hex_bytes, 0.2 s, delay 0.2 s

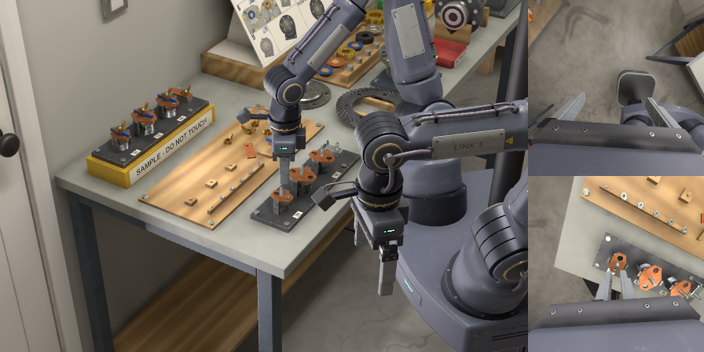R 28 1102 1562, 0 100 0, 5 0 100, 15. L 156 901 1040, 0 100 0, -21 0 98, 110. Base. Camera 1210, -1 58 82, 100 1 0

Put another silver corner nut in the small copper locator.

A5087283C800800800D3C804801801800800800000800800800
